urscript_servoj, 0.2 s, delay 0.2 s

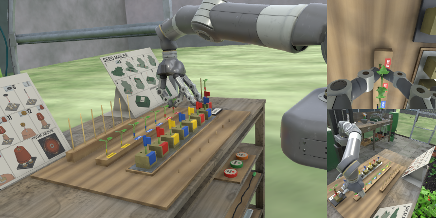R joints 11 78 -54 34 21 109 96, 737 -283 74, -8 12 -99, -98 -19 6, 1, tips 0 -14 176, 30 106 171, 0 11 178, -30 108 170. Torso joints 813. Camera -17 679 381, 62 -74 -26, -78 -62 -8
servoj([0.1833, 1.3527, -0.9460, 0.5953, 0.3580, 1.9097, 1.6794])
rq_move(253)
set_thumb([0.000, -0.014, 0.176])
set_index([0.030, 0.106, 0.171])
set_middle([0.000, 0.011, 0.178])
set_ring([-0.030, 0.108, 0.170])
set_torso([0.813])

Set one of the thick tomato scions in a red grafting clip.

servoj([0.1133, 1.2564, -0.9587, 0.7582, 0.3296, 1.8928, 1.6309])
rq_move(255)
set_thumb([0.000, -0.009, 0.174])
set_index([0.030, 0.106, 0.170])
set_middle([0.000, 0.003, 0.176])
set_ring([-0.030, 0.114, 0.166])
